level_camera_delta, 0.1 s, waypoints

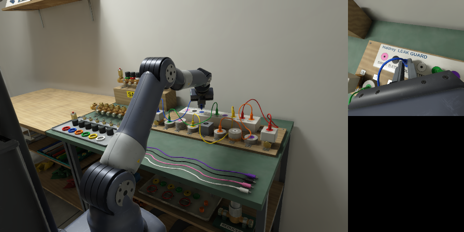R 114 397 1129, 3 80 60, 100 0 -5, 12. Base. Camera 1362, -3 37 93, 100 8 0

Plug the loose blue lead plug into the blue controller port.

R501503500499500500489 B500500500
